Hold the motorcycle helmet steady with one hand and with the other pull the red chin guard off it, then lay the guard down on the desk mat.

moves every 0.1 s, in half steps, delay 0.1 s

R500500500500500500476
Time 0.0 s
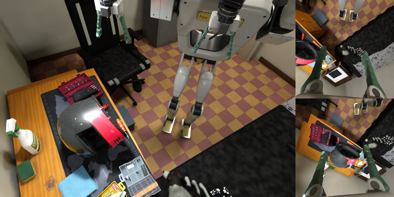C553 R462624424500600500596500474124e455539498 L569624405500600500596500474124e642540392

R498504496496502499500e497504510
R495512490488508498500e492508525
R489520485480514496500e476528540
R486526480474518494500e457554550
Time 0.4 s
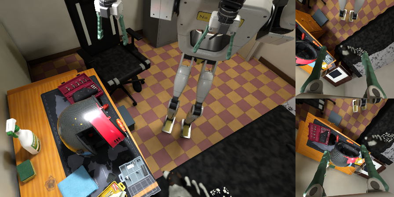C553 R461626422501600492595496468100e453541503 L569624405500600500597500474124e642540392

R484530476470520493500e445574553
R484530473468520491500
R485530471468522491500
R488534471471522491500
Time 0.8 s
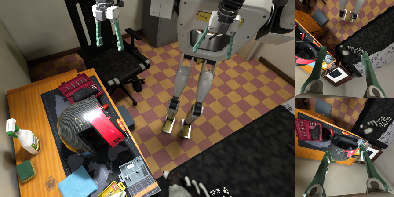C553 R458633417505595469588482457100e441559514 L569624405500600500597500474124e642540392

R488534471472522489500
R488534471472524487500
R491530477476520488500
R493522484484514491500
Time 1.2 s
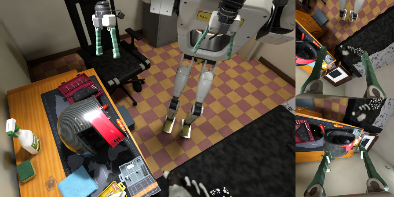C553 R455640411507586450578464448100e431584519 L569624405500600500597500474124e642540392

R495516488488510495500e488558505
R499514489490510497500e498530512
R499514489490510497500e503512521
R499520486488512492500e513488534
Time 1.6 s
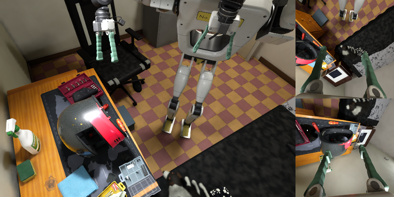C553 R455644408506582443572457446100e429593521 L569624405500600500597500474124e642540392

R496524483483514489500e522468548
R497528482480516486500e524472546
R498528477477520483500
R501536474474520481500
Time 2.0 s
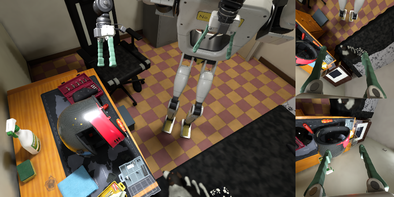C553 R454649404506573432561443444100e433589529 L569624405500600500597500474124e642540392

R501534474473520479500
R502534476474522478500
R505532475476522479500
R507532477476520479500
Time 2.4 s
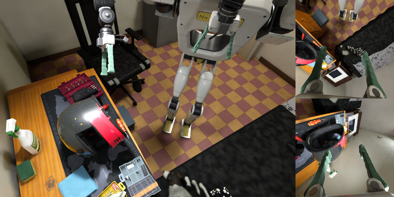C553 R455657398504558419542425449100e434590533 L569624405500600500597500474124e642540392

R508532478474518478500
R508530478474518478500
R508528478474518478500
R508526478474520478500
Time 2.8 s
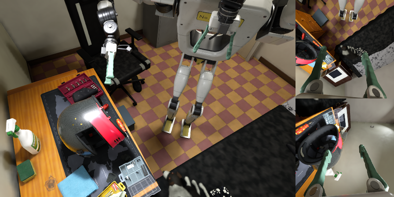C553 R457663394500542409522411459100e432597529 L569624405500600500597500474124e642540392

R507524480474520478500
R506522481473520479500
R503520484474522481500
R500520487474524481500
